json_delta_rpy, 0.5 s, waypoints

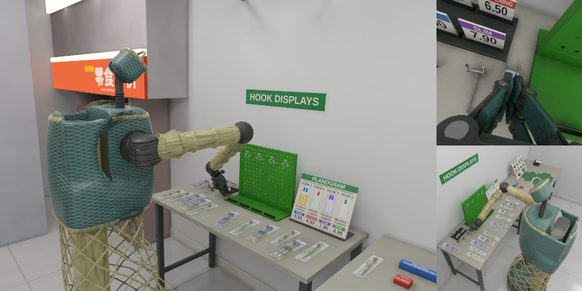R 798 124 36, 53 5 -85, 10 -99 0, 2. Base. Camera -499 -1481 798, 59 78 -21, 80 -60 2

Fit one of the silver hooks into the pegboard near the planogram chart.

{"arm": {"position": {"x": -6.4, "y": -73.9, "z": 95.6}, "rotation": {"roll": 0.4, "pitch": -2.3, "yaw": 0.0}, "grip": 0.00}}
